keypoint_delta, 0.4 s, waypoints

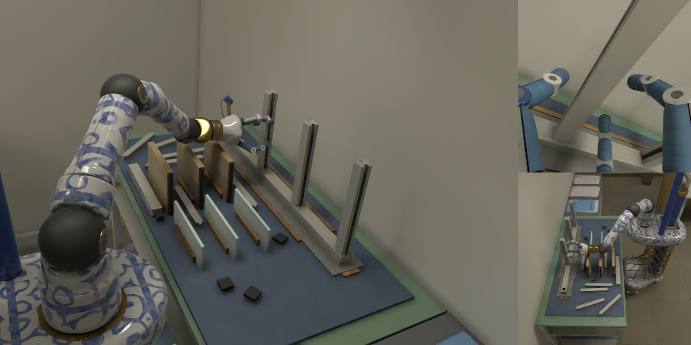R 72 625 1293, 90 12 42, 43 -2 -90, 73, tips 0 -54 146, 34 20 147, -35 20 147. Base. Camera 818, 5 51 86, 100 -9 0

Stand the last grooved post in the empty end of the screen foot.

R455478466492520493484488552t500521500i492496500m509495500 B500500500
